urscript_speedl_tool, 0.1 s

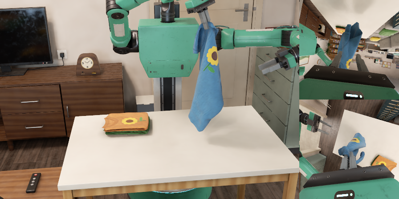R 223 298 1442, 32 94 -5, -79 24 -57, 4. L 461 484 1430, -91 42 4, -4 0 -100, 46. Base. Camera 1586, -1 39 92, 100 3 0

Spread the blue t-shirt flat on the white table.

speedl(in_tool([-0.005, 0.004, 0.002, -0.04, -0.05, 0.56]), a=5) # right
rq_move(240) # right
speedl(in_tool([0.001, -0.013, 0.006, -0.11, -0.02, -0.06]), a=5) # left
rq_move(149) # left
set_base([0.000, 0.000, 0.00])
